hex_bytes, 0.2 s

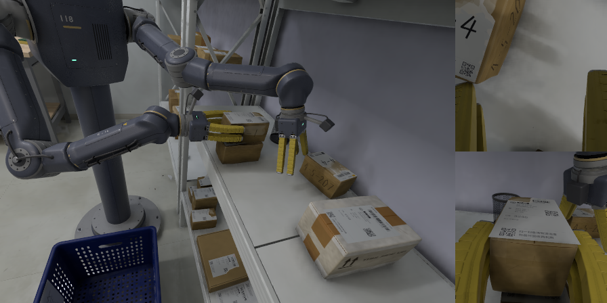R 72 293 582, 94 3 33, 33 0 -94, 78. L 261 355 500, 29 94 -20, -57 0 -82, 110. Camera 1395, 9 56 82, 99 -15 0

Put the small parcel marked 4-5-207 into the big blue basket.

8007FF80080080080055D8867597117C28CE876002
